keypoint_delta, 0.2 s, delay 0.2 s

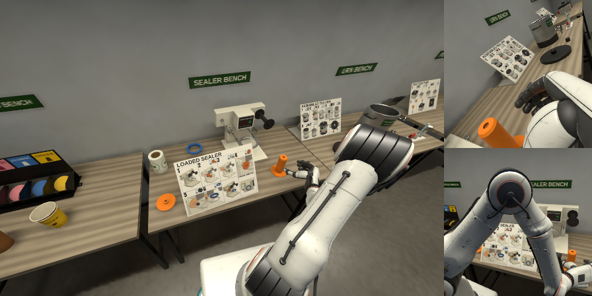R 415 707 612, -42 42 80, 89 0 46, 90, tips 21 11 176, 30 122 178, 6 122 178, -18 123 173, -39 126 155. Base. Camera 829, 0 67 74, 100 0 0

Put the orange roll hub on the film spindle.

R481511527520500510480500490t500511500i500492500m500491500r500488500l500489500 B500500500
